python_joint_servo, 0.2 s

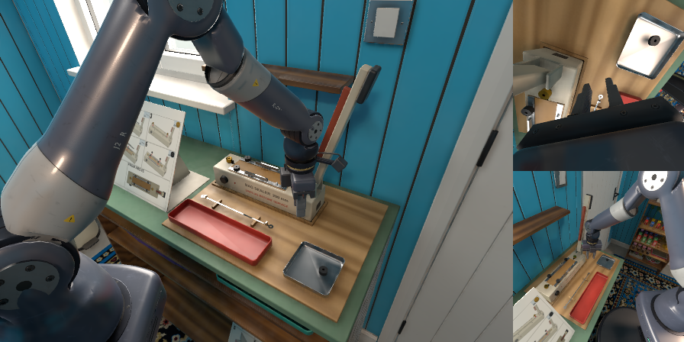R joints 51 51 82 -1 46 36, 364 -383 98, 0 -1 -100, -100 -5 0, 29. Torso joints 584. Base. Camera -168 -311 600, 81 4 -59, 1 -100 -6
arm.servo_j([0.896, 0.895, 1.438, -0.011, 0.805, 0.629])
arm.gripper.move(0.029)
torso.move(0.584)
base.move(0.000, 0.000, 0.000)

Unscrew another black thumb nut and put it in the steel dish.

arm.servo_j([0.807, 0.912, 1.336, 0.001, 0.893, 1.124])
